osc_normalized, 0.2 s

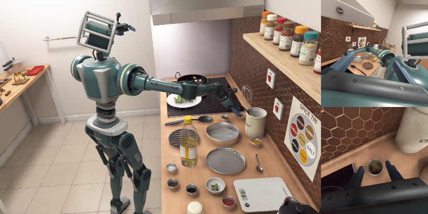R 473 -677 967, 24 -63 -74, -93 -38 1, 62. L 330 65 1447, -37 -93 -7, -93 37 -1, 110. Base. Camera -859 -1142 1805, 67 55 -49, 59 -80 -9

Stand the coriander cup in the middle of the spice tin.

[0.012, -0.032, -0.096, 0.000, 0.000, 0.000, -0.13, 0.000, 0.000, 0.000, 0.000, 0.000, 0.000, -1.00, 0.000, 0.000, 0.000]
